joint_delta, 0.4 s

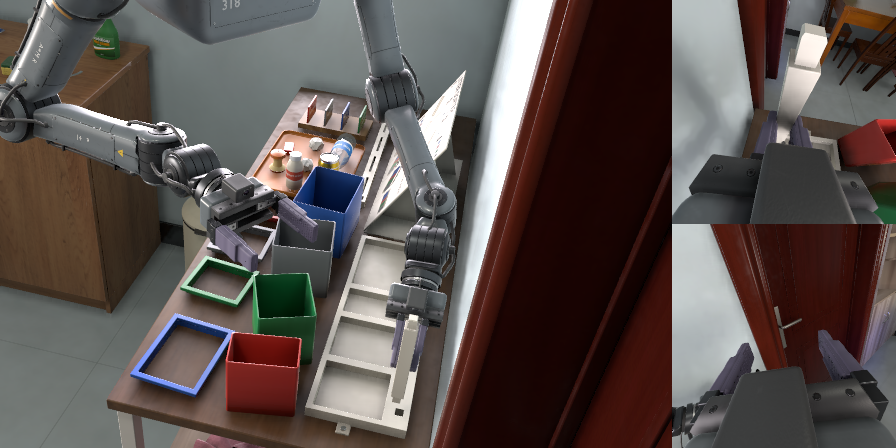R joints -33 19 -12 134 21 -12 6, 438 -246 1194, 100 0 -4, 0 -100 0, 94. L joints 16 8 -34 66 -28 -11 8, 541 -53 924, 49 -71 -50, -82 -57 0, 21. Torso joints 628. Base. Camera 1013 -750 1797, -55 59 -59, 68 73 9

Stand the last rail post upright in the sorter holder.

L519493497434502543481480 B500500500
